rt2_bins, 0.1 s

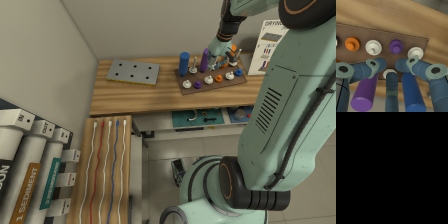R 453 -132 1011, -1 0 -100, 36 93 0, 14, tips 0 -17 145, 12 7 145, -12 7 145. Base. Head -14 64. Camera 36 197 1507, 42 -11 -90, -25 -97 0

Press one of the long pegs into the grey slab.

0 128 128 128 128 128 128 215 128 128 128 128 128 128 128 128 128 131 130 127 128 128
